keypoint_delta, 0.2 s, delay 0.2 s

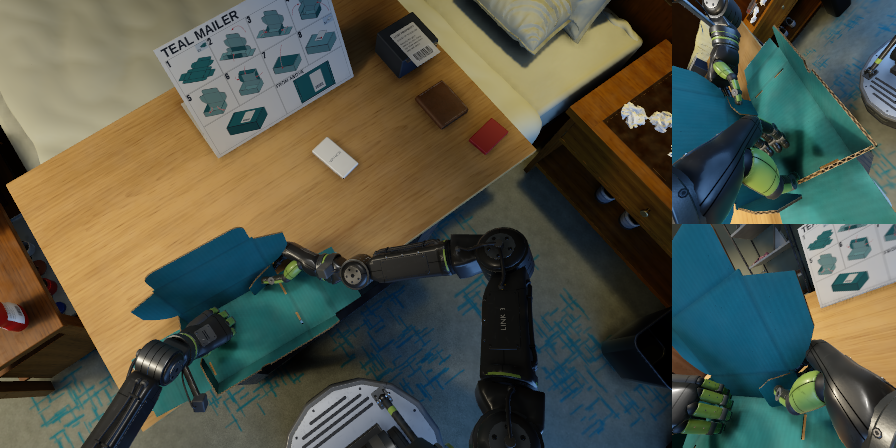R -156 1073 223, -79 44 -42, -47 0 88, 10, tips 15 36 123, 21 62 125, 4 61 124, -12 58 122, -27 60 109. L -265 1101 84, -26 97 3, -78 -19 -59, 39, tips 15 -20 124, 21 -73 125, 4 -74 125, -13 -75 122, -28 -77 109. Base. Camera 1125, 0 95 30, 100 -1 0

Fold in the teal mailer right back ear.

R501501500497500505502500497t500502500i500498500m500500500r500499500l500499500 L501511500488495490506503504t500500500i501476500r500500500l500500500 B500500500
